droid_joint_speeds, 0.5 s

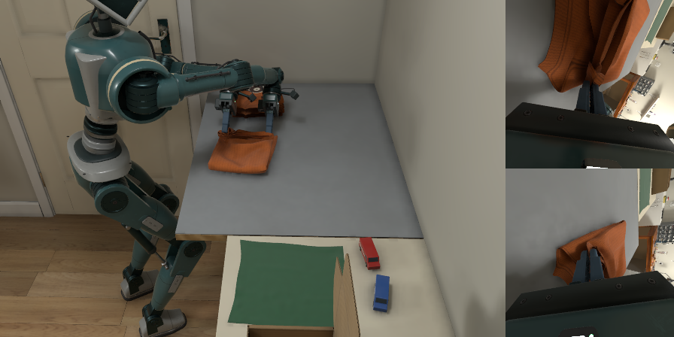R joints 84 -4 -125 40 -78 112 78, 482 -158 844, -44 -62 -64, -40 -51 76, 4. L joints 46 17 -61 88 94 -80 19, 354 -69 842, -45 -62 -64, -39 -51 77, 4. Torso joints 374. Base. Camera -237 -1417 1799, 36 70 -61, 88 -47 -2

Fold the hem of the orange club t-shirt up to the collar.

[0.00, 0.00, 0.00, 0.00, 0.00, 0.00, 0.00, 1.00, 0.00, -0.01, 0.00, -0.02, 0.01, -0.01, -0.01, 1.00, 0.000, 0.000, 0.000, 0.000]
